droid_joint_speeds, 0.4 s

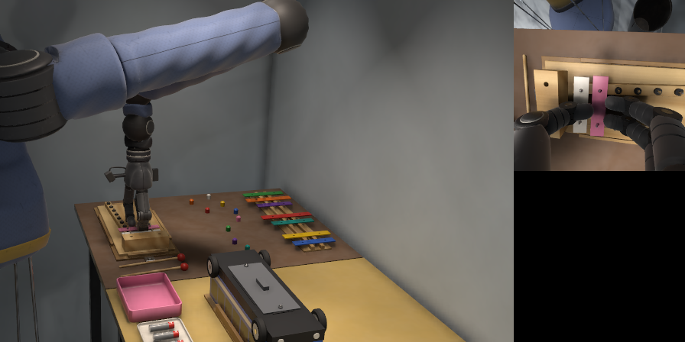R joints 103 15 -117 124 -67 2 134, 528 0 33, -5 -8 -100, 47 88 -10, 15, tips 0 -20 159, 15 17 161, -15 17 160. Torso joints 649. Base. Camera -524 -1239 719, 74 60 -31, 65 -76 6

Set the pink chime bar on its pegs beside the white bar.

[0.00, 0.00, 0.00, 0.00, 0.00, 0.00, 0.00, 0.85, 0.000, -0.015, 0.002, 0.000, 0.011, 0.001, 0.000, 0.011, 0.001, 0.000, 0.000, 0.000, 0.000]
